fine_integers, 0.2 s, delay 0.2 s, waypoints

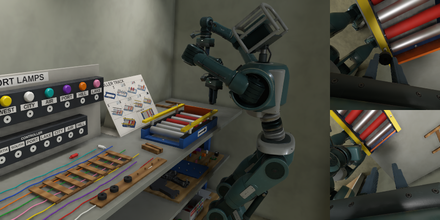R 371 -219 1207, 0 -1 -100, 83 -56 0, 32. L 277 -109 987, 0 0 -100, 69 -72 0, 27. Base. Camera -39 1488 1365, 34 -90 -27, -93 -36 4
37056,-21930,120676,27737,14675,-68,3215,27707,-10887,98716,-29119,-11734,25,2693,0,0,0

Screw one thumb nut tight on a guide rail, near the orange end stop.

37066,-21868,120652,27767,14707,14,3215,27732,-10895,96205,-29091,-11819,2,1629,-6,-25,3
